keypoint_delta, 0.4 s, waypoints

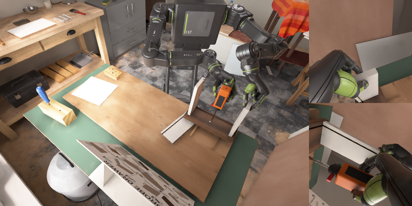R 310 540 525, -35 25 -90, 94 3 -35, 36, tips 15 22 124, 22 73 125, 6 72 125, -10 43 56, -22 42 51. L 401 529 464, -25 90 -35, -81 0 59, 2, tips 17 -35 124, 16 -58 126, 7 -45 63, -10 -43 56, -22 -42 51. Base. Camera 1594, 1 74 67, 100 -1 0

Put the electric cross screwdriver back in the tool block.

R496477498512500495483500506t503545479i498474492m499478491r500499500l500500500 L500500500504500498497500503t508461478i510542474m500501501r500501500l501500500 B500500500
